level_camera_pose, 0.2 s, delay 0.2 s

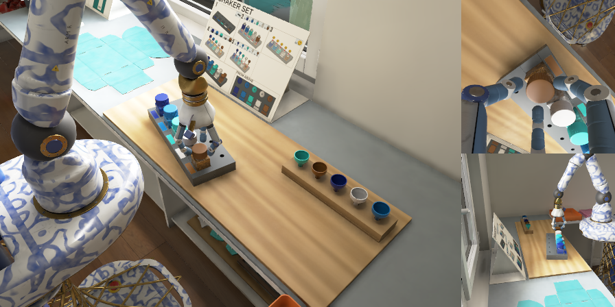R -94 687 746, 1 100 0, -80 1 60, 49, tips 0 -32 146, 28 16 147, -28 16 147. Base. Camera 798, -2 69 72, 100 2 0
R476672436501600500420501560049t500500500i500500500m500500500 B500500500

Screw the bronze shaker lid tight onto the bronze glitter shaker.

R476673437501600500402501521049
